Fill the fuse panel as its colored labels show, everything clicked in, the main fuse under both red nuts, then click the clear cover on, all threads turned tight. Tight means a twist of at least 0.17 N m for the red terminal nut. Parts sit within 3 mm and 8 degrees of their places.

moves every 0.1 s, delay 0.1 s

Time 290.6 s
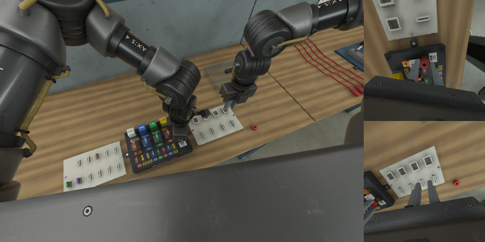C561 R547625334500600500597500523018e602529333 L497636307500600500490500400023e450528319

L499501500500557500500e498503501
L499501500500557500500
L499501500500557500500
L500501500500557500500
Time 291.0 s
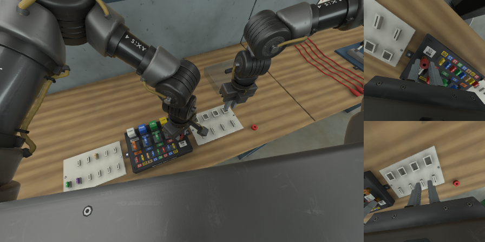C561 R547625334500600500597500523018e602529333 L497636307500600500420500439023e450528319

L500501500500557500500
L500501500500554500500
L500501500500535500500
hold
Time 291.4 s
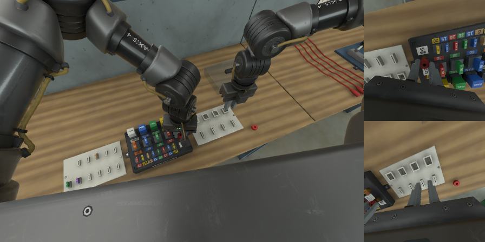C561 R547625334500600500597500523018e602529333 L497636307500600500401500511023e453525318

L500501500500502500500
hold
L500501500500500500510
L500501500500500500509
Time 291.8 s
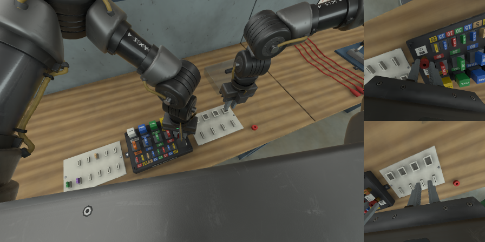C561 R547625334500600500597500523018e602529333 L497636307500600500401500517023e453524318

hold
hold
L500499500500495500500
L499499500500477500500
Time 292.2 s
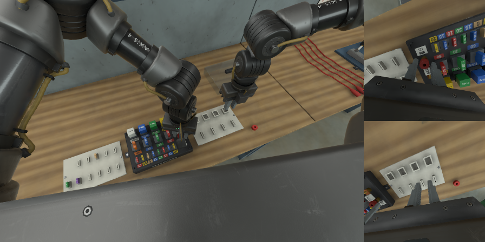C561 R547625334500600500597500523018e602529333 L497636307500600500401500517032e453525318

L499500500500456500500
L500500500500445500500
L501500500500443500500e496508503
L500500499500444500500
